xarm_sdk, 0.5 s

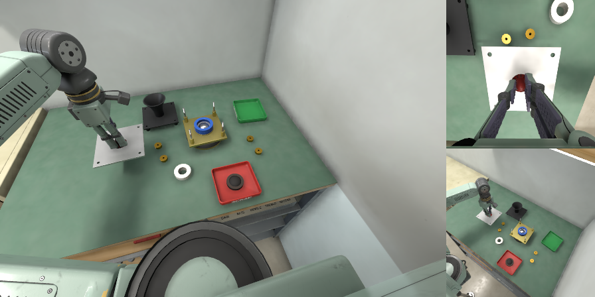R 644 188 123, 0 0 -100, -100 -5 0, 16. Base. Head -15 52. Camera 229 -20 519, 60 -16 -79, -26 -96 0
arm.set_servo_cartesian([644.4, 188.2, 122.6, 180.0, 0.0, -86.9])
arm.set_gripper_position(112)
base.move(0.0, 0.0, 0.0)
head.move(-15.2, 51.9)

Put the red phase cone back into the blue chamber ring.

arm.set_servo_cartesian([668.7, 66.6, 166.8, 180.0, -0.1, -86.9])
arm.set_gripper_position(67)
base.move(-0.1, 0.0, 0.0)
